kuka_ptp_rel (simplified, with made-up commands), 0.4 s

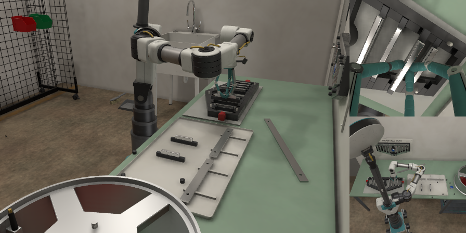R joints 96 47 -83 116 -87 96 -3, 436 -123 83, 0 0 -100, -31 -95 0, 6, tips 0 -13 199, 4 6 197, -4 6 197. Torso joints 264. Base. Camera 350 -1563 611, -10 91 -41, 99 11 0

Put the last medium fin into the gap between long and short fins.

PTP_REL {A1 -0.13, A2 0.02, A3 -0.03, A4 0.10, A5 -0.12, A6 -0.08, A7 0.06}
GRIP(5.5)
SET_thumb({thumb_x 0.0, thumb_y -1.0, thumb_z 0.0})
SET_index({index_x 1.0, index_y 0.0, index_z 1.0})
SET_middle({middle_x 0.0, middle_y 1.0, middle_z -0.1})
